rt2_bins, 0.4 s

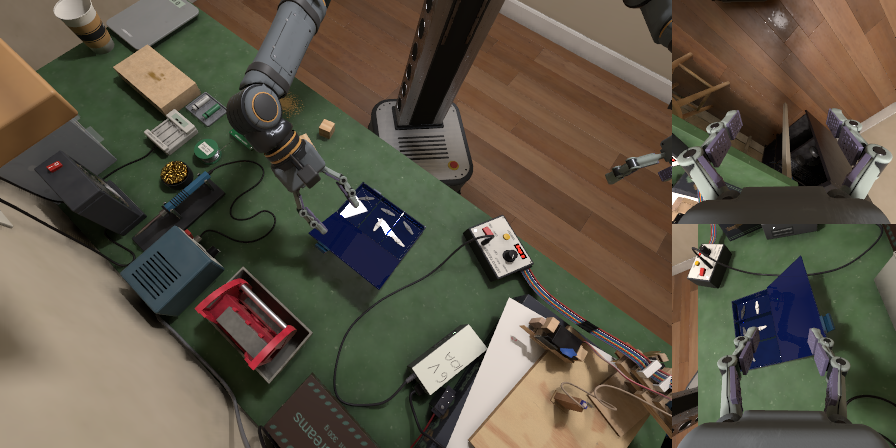R 585 -428 112, 45 52 -73, 54 -81 -24, 66. L 532 216 82, 0 0 -100, 0 100 0, 106. Camera 810 -450 655, -35 4 -94, 7 100 1

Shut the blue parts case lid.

0 129 116 127 152 138 75 96 128 128 128 128 128 128 0
